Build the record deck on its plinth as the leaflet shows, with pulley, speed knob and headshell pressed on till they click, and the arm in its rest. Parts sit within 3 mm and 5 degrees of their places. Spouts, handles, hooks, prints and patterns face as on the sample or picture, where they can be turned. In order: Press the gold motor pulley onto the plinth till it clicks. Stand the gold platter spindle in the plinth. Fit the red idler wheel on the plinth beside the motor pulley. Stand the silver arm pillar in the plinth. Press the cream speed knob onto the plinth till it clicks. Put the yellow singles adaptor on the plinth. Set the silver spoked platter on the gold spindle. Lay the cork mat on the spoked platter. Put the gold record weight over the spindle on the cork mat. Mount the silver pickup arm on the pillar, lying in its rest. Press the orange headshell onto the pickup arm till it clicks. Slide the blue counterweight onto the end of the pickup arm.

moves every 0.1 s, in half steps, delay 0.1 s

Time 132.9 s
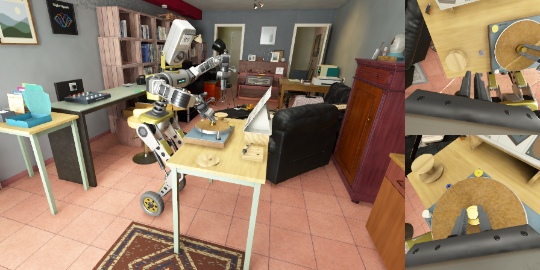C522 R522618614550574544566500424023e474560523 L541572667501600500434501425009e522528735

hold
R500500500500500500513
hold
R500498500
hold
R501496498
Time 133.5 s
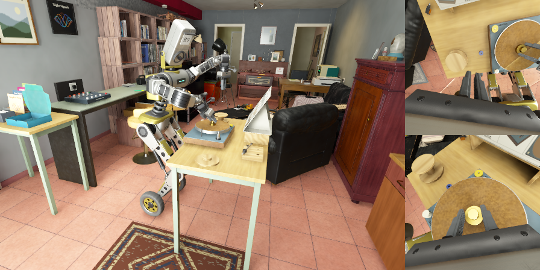C522 R522618614550574544566500424036e474560523 L541572667501600500434501425009e522528735

R500488500
R501478498
R502466494500504500500e500470500
R506460487500510500510
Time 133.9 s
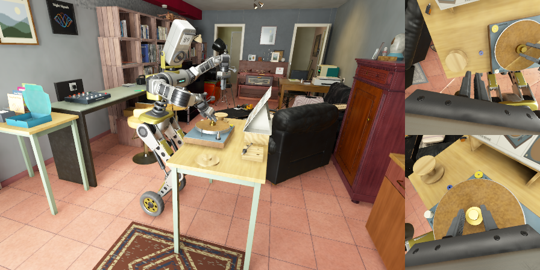C522 R522615614550574544566500424036e474558522 L541572667501600500434501425009e522528735

R514460477498516499500
R520472467497524501500
R525482458499532502500
R529492453500536500500
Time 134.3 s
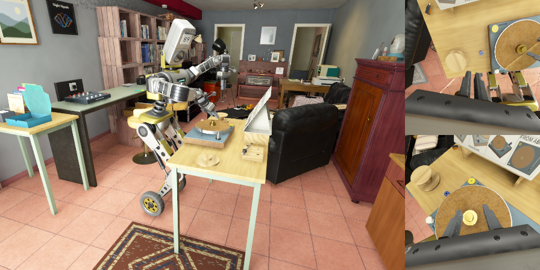C522 R525607609555575537556500417046e473552521 L541572667501600500434501425009e522528735

R529498451498536499500e497500495
R527502450497536501500e500500500
R527504450500536500500e499504502
R528506448500536500500
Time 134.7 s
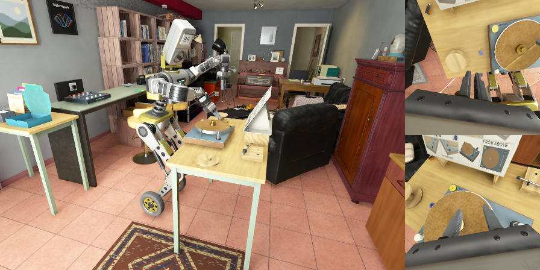C522 R531606599563575520532499405046e472553520 L541572667501600500434501425009e522528735

R526506448497536501500
R525506449497538501500
R525506451499536502500
R525506451500536500500
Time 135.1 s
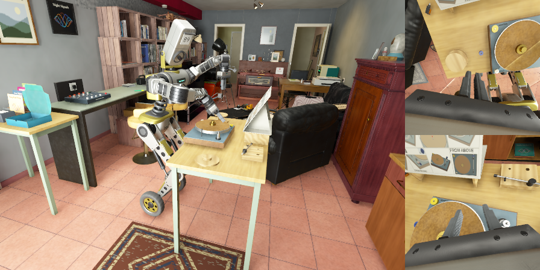C522 R537608587565576502504499400046e472554521 L541572667501600500434501425009e522528735

R525508449500536500500e511502510
R523510451499536502500
R523508451499536502500
R523508451499536502500
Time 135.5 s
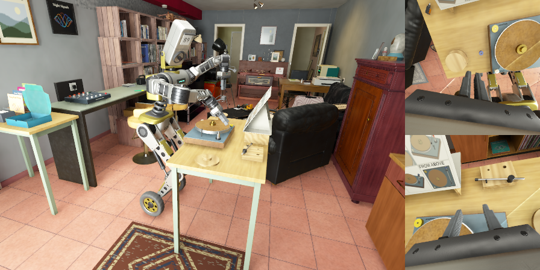C522 R542609576563576484477499403046e474555522 L541572667501600500434501425009e522529735

R523510451499536502500
R523510451500536500500
R521510450500536500500
R521512450499536502500
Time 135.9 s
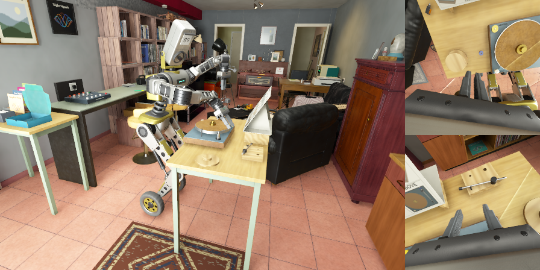C522 R547611566555577468452498413046e477557524 L541572667501600500434501425009e522529735

R520514452499536502500
R522514453500536500500
R522512453500536500500e519504519
R520514452499536502500e522502522
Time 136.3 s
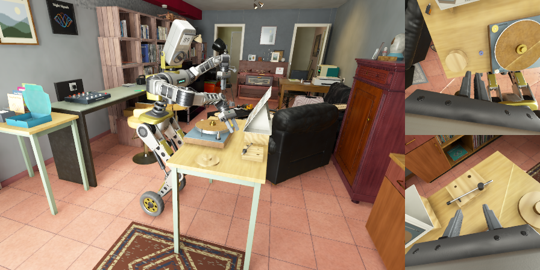C522 R552614555544577454430498429046e480559527 L541572667501600500434501425009e522529735

R520514454499536502500
R520516454500536500500
R520514454500536500500
R520514454500536500500
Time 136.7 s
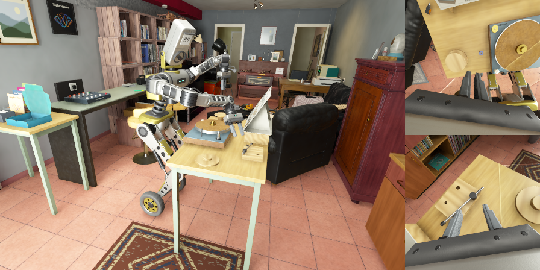C522 R556618545529578444413497451046e484561532 L541572667501600500434501425009e522528735

R520516454502536501500
R518516458502532501500
R517512463500528500500
R513508473500524500500
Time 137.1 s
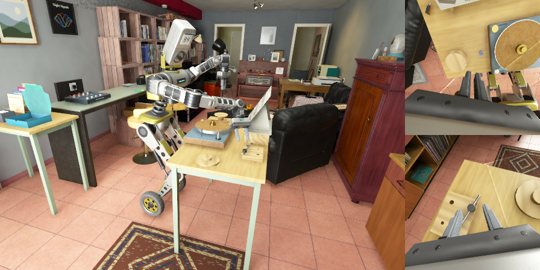C522 R561621535512579439403496476046e489564539 L541572667501600500434501425009e522528735

R508506482500516500500
R504504489500508500500
hold
hold
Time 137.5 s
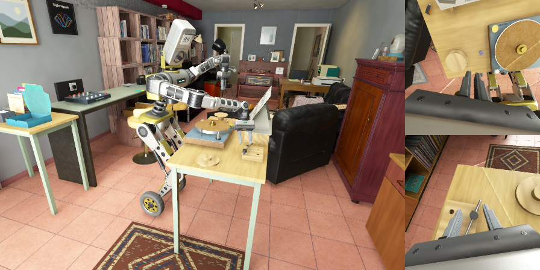C522 R563623530504579438401496489046e492565544 L541572667501600500434501425009e522528735

hold
hold
R500500500
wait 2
R500506500
R502516501
R502528501
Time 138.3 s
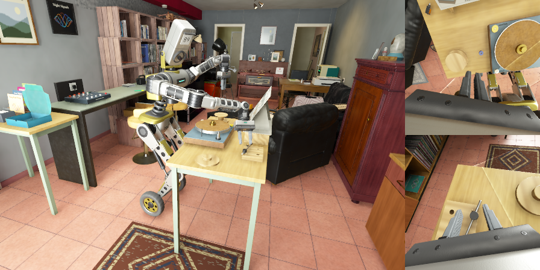C522 R563623530504579438401496489046e492565544 L541572667501600500434501425009e522528735

R502536501
R500538500
R500534500
R500522500
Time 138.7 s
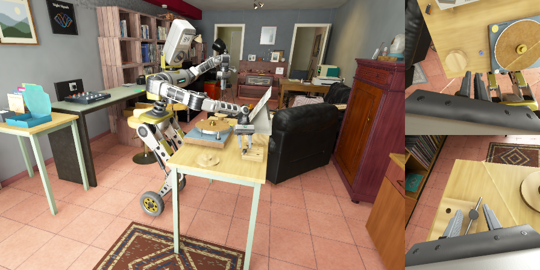C522 R563630530504579439401496489046e493569547 L541572667501600500434501425009e522528735

R500512500
R500504500
hold
R500500500500500500465
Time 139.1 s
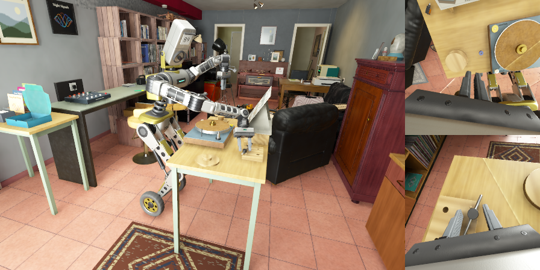C522 R563633530504579438401496489046e493570548 L541572667501600500434501425009e522528735

hold
hold
hold
hold
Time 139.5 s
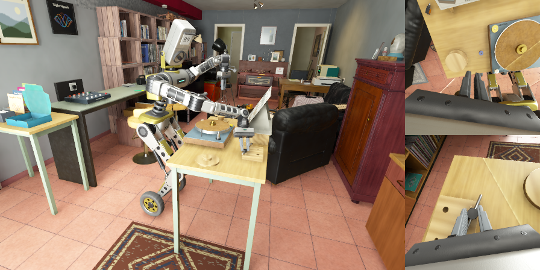C522 R563633530504579438401496489023e493570548 L541572667501600500434501425009e522528735

hold
R500494500
R500488500
R500478500
R500470500
R497464503500496500500
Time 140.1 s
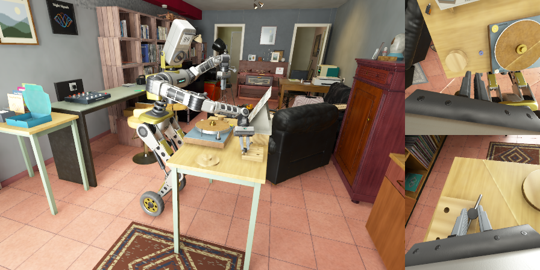C522 R563631530504579438401496489023e493569547 L541572667501600500434501425009e522528735

R492462506500490500500
R488464511500482500500
R482470515502476501500
R480474516502470501500
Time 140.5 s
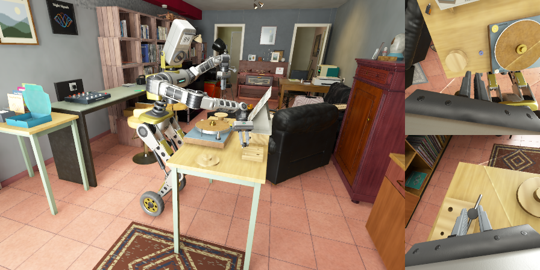C522 R561623532509579439402496481023e490565540 L541572667501600500434501425009e522528735

R477476520502466501500
R474478521500466500500
R474478521502466501500
R476478521502466501500
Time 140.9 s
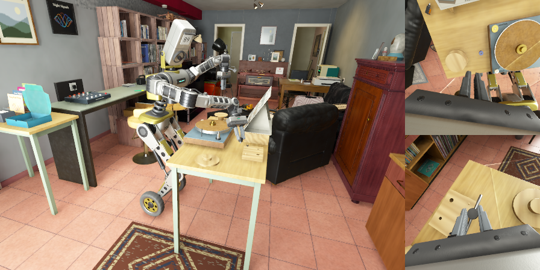C522 R556618536523579443409497458023e482561530 L541572667501600500434501425009e522528735

R475478523503466499500
R473480523502464501500
R473478523502464501500
R473478523502466501500
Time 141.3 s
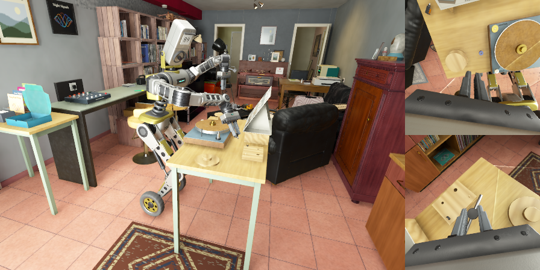C522 R551613540537580453424497435023e474558522 L541572667501600500434501425009e522528735

R473480523502466501500e462480475
R473482525502466501500
R473484525502466501500
R473488525502466501500
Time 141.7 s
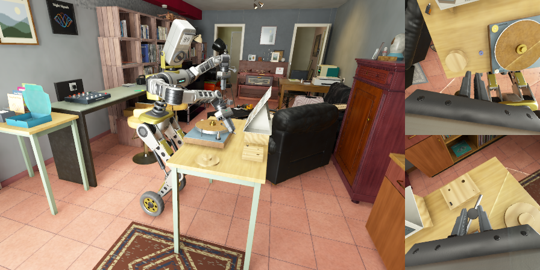C522 R545608546548580465443498418023e465554516 L541572667501600500434501425009e522528735

R473490523502464501500
R473494523500464500500
R471498524499466502500
R470502526501466503500
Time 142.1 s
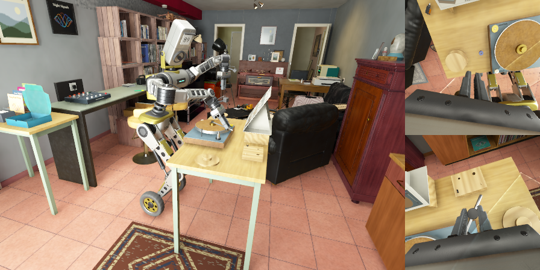C522 R539606551556580479467499406023e456553512 L541572667501600500434501425009e522528735

R471504524502466501500
R471508524502464501500
R471508524501464503500e465494490
R473510523501466503500
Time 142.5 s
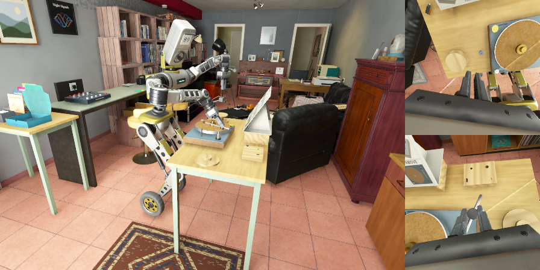C522 R532607556558581495493499400023e448554509 L541572667501600500434501425009e522528735

R475510519502466501500
R477516518501470503500
R480514516499476502500
R483514513500482500500
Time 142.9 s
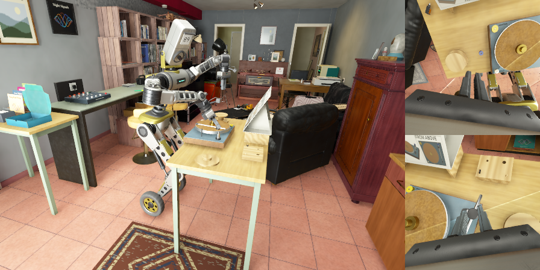C522 R527609561557582510518500402023e442553508 L540572667501600500434501425009e522528735

R486512510502488501500
R490508505
R495506503
hold
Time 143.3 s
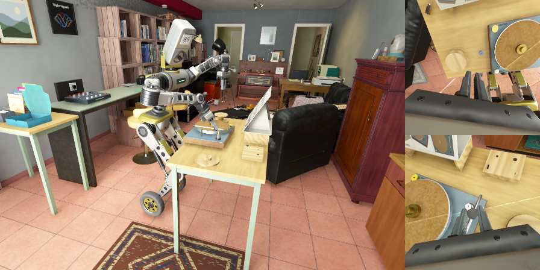C522 R524612563555582516527500404023e439554508 L541572667501600500434501425009e522528735

R499500502
hold
hold
R500500500
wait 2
R503500503
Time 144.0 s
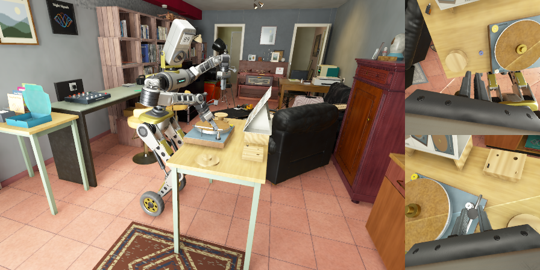C522 R523612563555582516527500404023e439555508 L541572667501600500434501425009e522528735

R508502507
R515502511
R518502515498502499500
R518504515
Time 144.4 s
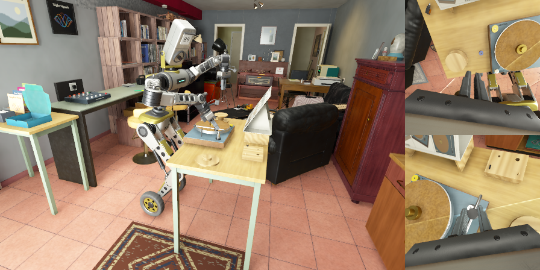C522 R526613565555582516527500404023e442555508 L541572667501600500434501425009e522528735

R518504515
R513506511
R508508507
R503510503
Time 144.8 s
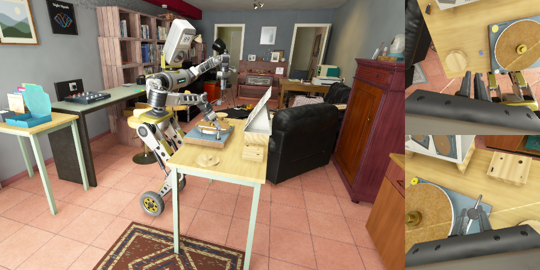C522 R529614568555582515526499404023e448556509 L541572667501600500434501425009e522528735

R501512503e503498499
R500512500
R500512500
R500512500
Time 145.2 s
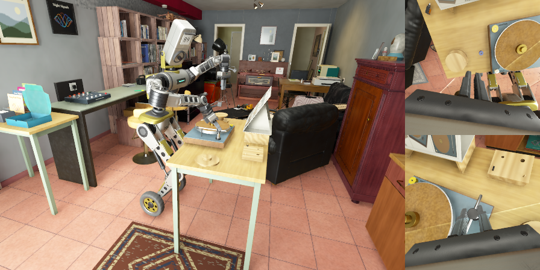C522 R529616568555582515526499404023e449556510 L541572667501600500434501425009e522528735

R500512500
R500508500
R500504500
hold
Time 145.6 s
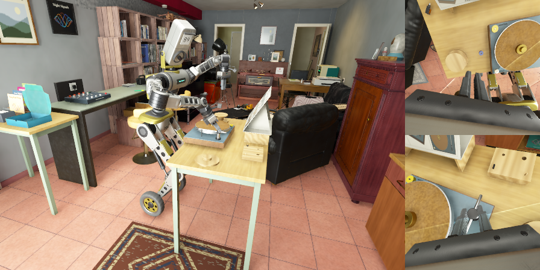C522 R529618568556582515526499404023e449558510 L541572667501600500434501425009e522528735

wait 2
R500502500500500500513 L509504503500502500528
R500500500 L523510508498504499500
R500492500 L544520515497506497500
R500482500 L563526519495508496500
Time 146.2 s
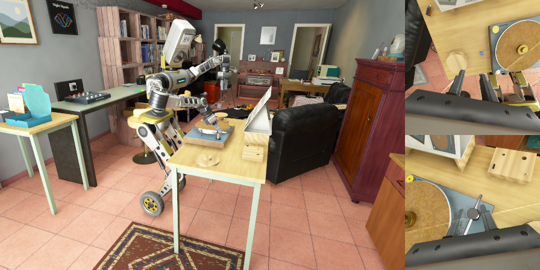C522 R529619568556582515526500404036e449558510 L543573667501600500432501426037e522529736

R498470499499500502500 L579534522496510494500
R493458496499500504500 L589540525494510494500
R480446489499500508500 L592544529492512493500e503518503
R468438481498500512500 L594546529492512493500e504512501
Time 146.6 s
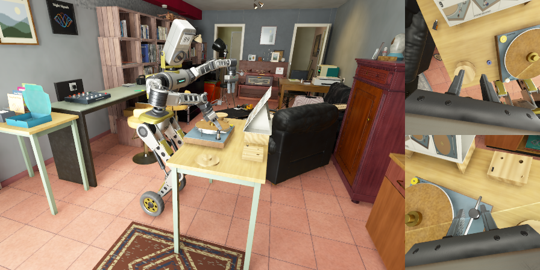C522 R528612568555583514526499404036e448555509 L559580672504600496428500431037e522535737

R456434475496500518500 L592548527492512493500
R445438469494500523500 L590550526494512494500
R436438464493500527500 L589552525494510494500
R431438460492500529500 L587552525492510493500
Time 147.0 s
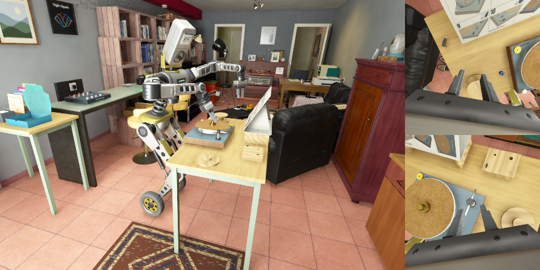C522 R519599562544589512526500403036e441547508 L579591678507599490422499438037e525537736

R429440459492500529500 L583552524492510493500
R427442459492500529500 L582554521492510493500
R425442458492500531500 L576560519494510494500
R426444456492500531500e472476503 L568566518494510494500
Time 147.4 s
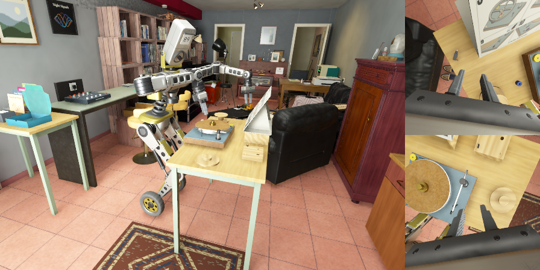C522 R504585554525597507526500404036e432542508 L597602684510598484417499444037e530540731

R433452461492500529500 L556578515495508496500
R444460466494500523500 L545588511495506496500
R461474477496500518500 L534588505
R475484485496500511500 L524578504497502497500
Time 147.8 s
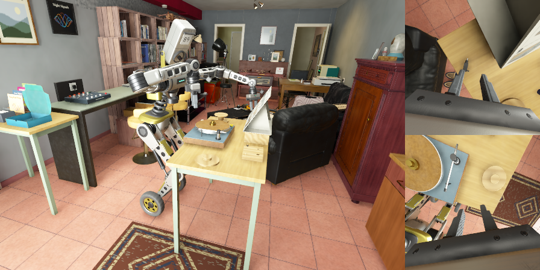C522 R489575546505600502527500404036e427538508 L609619688511597479414499449037e537547723

R490492492 L516558501
R497498497 L510536501
L504516499
hold
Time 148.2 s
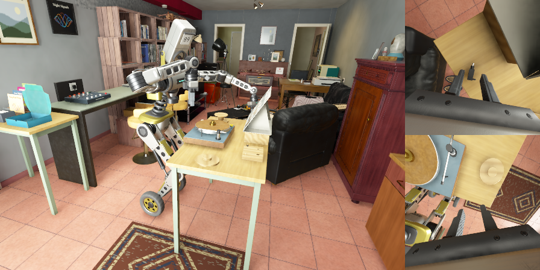C522 R486572544500600500527500404036e426538508 L613632689512597478413500450037e540555717

hold
hold
hold
L500506500
L501512498
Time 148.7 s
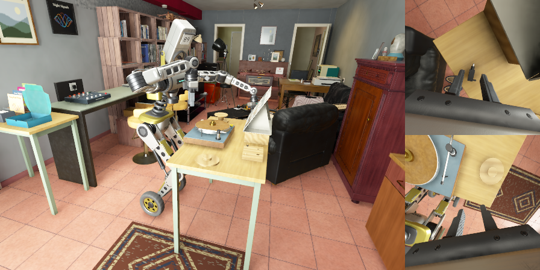C522 R486572544500600500527500404036e426538508 L613633688513597478413500450037e540555717

L501522498498502499500e505508491
L501528498e509510486
L502530501e504512487
L501526498e506516489
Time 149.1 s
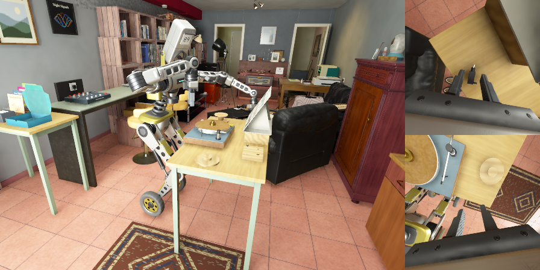C522 R486572544500600500527500404036e426538508 L614638688513597477413500451037e541557715

L500520500
L500510500
hold
hold
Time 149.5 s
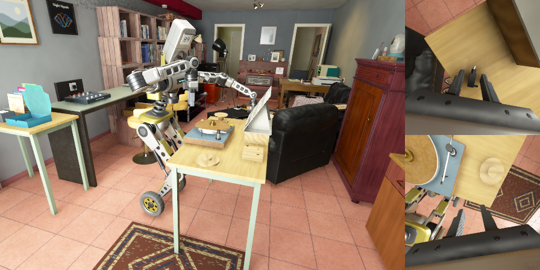C522 R486572544500600500527500404036e426538508 L614642688513597477413500451037e542559714

L500500500500500500463
hold
hold
hold
hold
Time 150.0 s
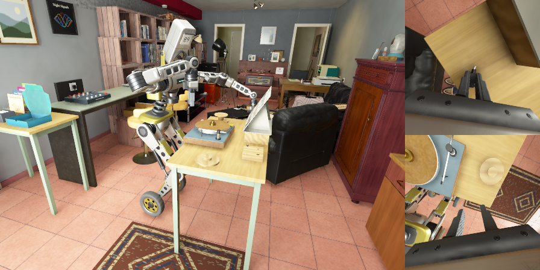C522 R486572544500600500527500404036e426538508 L613642688513597477413500451013e542559714

hold
L500492500
L499482502
L495472503
L484464503
L467458504
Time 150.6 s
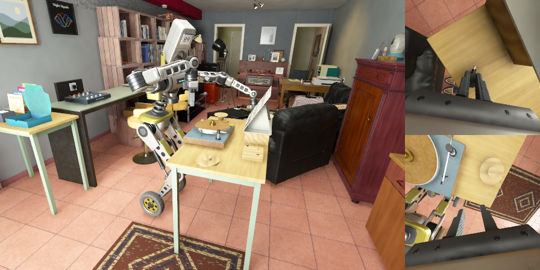C522 R486572544500600500527500404036e426538508 L613638688513597477413500451013e541557715

L448458504
L429466499500498500500
L414474492500496500500e444488574
L410476480499494502500
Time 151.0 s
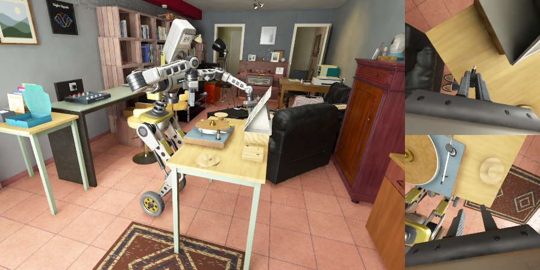C522 R486572544500600500527500404036e426538508 L603630689513597478413501450013e534550728

L411476470499492502500
L412478460499490502500
L417478453499488502500
L421478446499486502500
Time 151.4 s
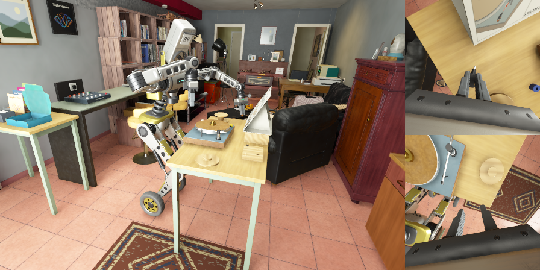C522 R486572544500600500527500404036e426538508 L583625683515596478416500445013e523549740

L422480442500486500500
L425480439500488500500
L429480436499488502500
L432480433499488502500e524482479
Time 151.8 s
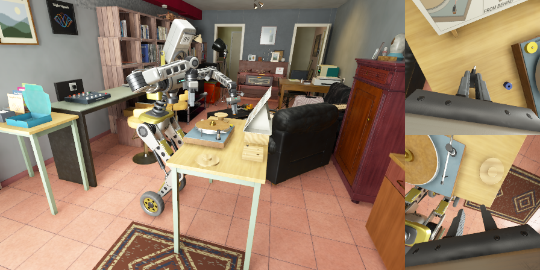C522 R486572544500600500527500404036e426538508 L566620671517596480422501437013e520549742

L432480431500486500500e534476469
L434478432500486500500
L435480430499486502500
L436480428499486502500
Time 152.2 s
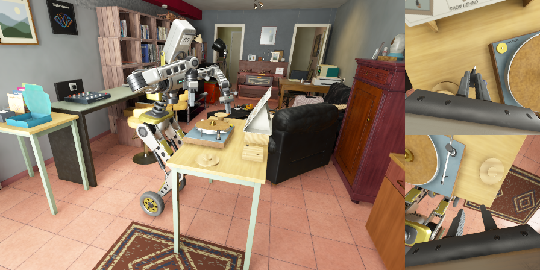C522 R486572544500600500527500404036e427538509 L552615656519596482429501430013e527545735

L436480428499488502500
L438480428500488500500e551468412
R502500501500502500510 L438480427500486500500e548466396
R507498504500504500500 L439480425499486502500e539470389
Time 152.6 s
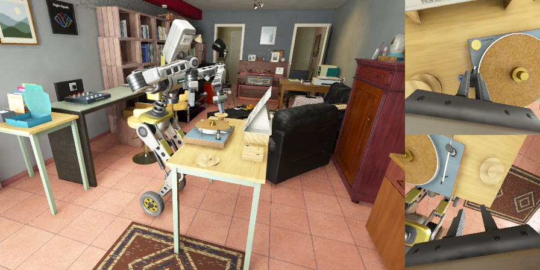C522 R486572544500600500527500404036e427538508 L538611640520597484436501424013e539539718

R518494510500506500500 L438482427499486502500e529472387
R532488517500514500500 L440484427498486499500
R546484526500520500500 L440486427500488500500
R558488534500524500500 L438494427499488502500
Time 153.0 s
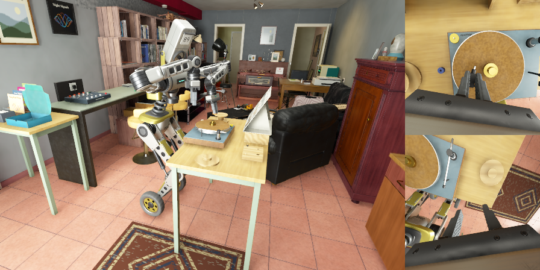C522 R490571546500600500521500402046e431536509 L524607624522596486444500417013e545533693

R566498537500526500500 L438500427499488502500
R566518537500528500500 L438508428500486500500e481498382
R560540535500526500500 L436512428498486499500
R555560531501524498500 L436514428498488499500
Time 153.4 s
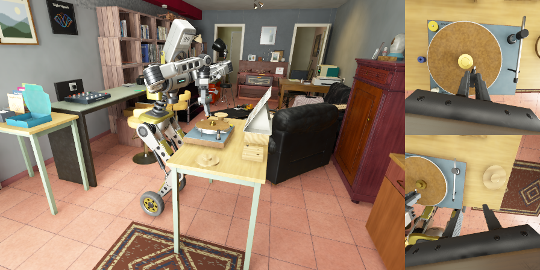C522 R504571553499600500502500400046e446531512 L511607608523597488452501412013e544532666

R551574530501522498500e549514512 L435516430500488500500
R546582526500520500500e548516514 L436520434500488500500
R544584525500518500500 L436526439497488501500
R544584525501518498500 L444532447497490501500
